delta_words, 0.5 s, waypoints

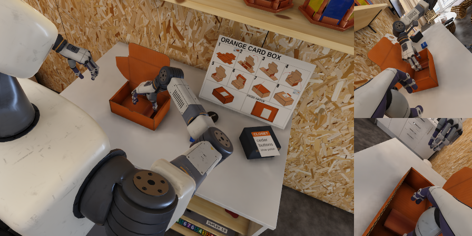R -73 761 698, 0 100 1, -90 0 43, 81, tips 15 -2 125, 24 94 126, 6 94 126, -10 40 60, -22 41 54. L -312 666 753, 17 98 -2, -98 18 9, 35, tips 15 -21 124, 24 -72 126, 6 -72 126, -10 -40 66, -22 -39 59. Base. Camera 823, 6 77 64, 100 -8 0

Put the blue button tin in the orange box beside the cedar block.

R right 28 up 66 near 30 cw 6 open 6t501497500i500504500m500504500r500500505l500499504 L right 0 close 1t500500500m501501500r500500500l500500500
